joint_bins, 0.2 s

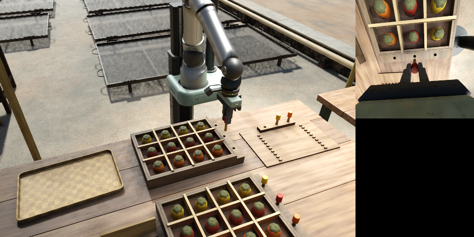R joints 34 23 32 108 -15 53 97, 509 -62 123, 0 0 -100, -100 1 0, 18. Torso joints 467. Base. Camera 1298 -570 802, -75 29 -59, 36 93 -1

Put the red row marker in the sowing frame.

128 128 128 128 128 128 128 28 128 128 128 128
